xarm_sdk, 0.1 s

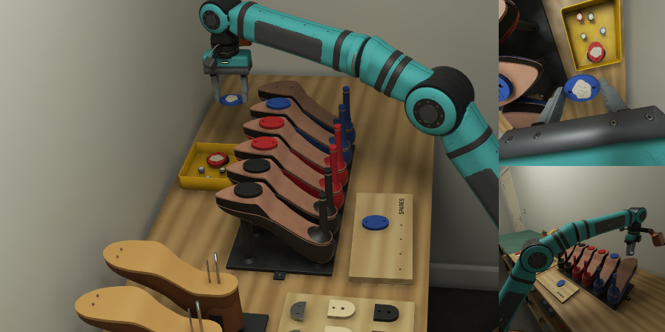R 931 -204 188, 0 0 -100, 99 13 0, 58. Base. Camera 215 1468 1174, 32 -77 -55, -94 -33 -8
arm.set_servo_cartesian([930.5, -203.5, 187.5, -179.8, 0.1, 97.5])
arm.set_gripper_position(451)
base.move(0.0, 0.0, 0.0)

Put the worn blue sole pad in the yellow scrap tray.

arm.set_servo_cartesian([960.4, -186.4, 108.8, -180.0, 0.0, 97.5])
arm.set_gripper_position(374)
base.move(0.1, 0.0, 0.0)
